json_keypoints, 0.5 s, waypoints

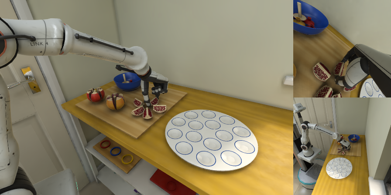R 644 246 44, -1 0 -100, 91 41 -1, 36, tips 22 27 176, 21 106 178, 9 61 98, -14 57 88, -30 57 79. Base. Camera 282 -365 452, 41 77 -48, 86 -51 -9
{"arm": {"points": [644.8, 246.7, 163.6, 618.4, 234.9, 43.9, 669.4, 257.6, 43.4], "thumb": [21.7, 26.7, 176.2], "index": [21.3, 106.5, 177.9], "middle": [8.8, 61.2, 98.4], "ring": [-13.9, 57.0, 88.0], "little": [-29.8, 56.8, 79.2]}, "base": [0.0, 0.0, 0.000]}

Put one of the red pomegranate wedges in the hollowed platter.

{"arm": {"points": [646.1, 223.1, 210.2, 626.7, 214.4, 90.4, 663.8, 230.9, 90.0], "thumb": [22.4, 33.6, 175.4], "index": [22.3, 99.6, 177.1], "middle": [8.8, 62.1, 90.4], "ring": [-14.7, 58.6, 80.3], "little": [-30.3, 58.9, 73.1]}, "base": [0.2, 0.2, 0.000]}
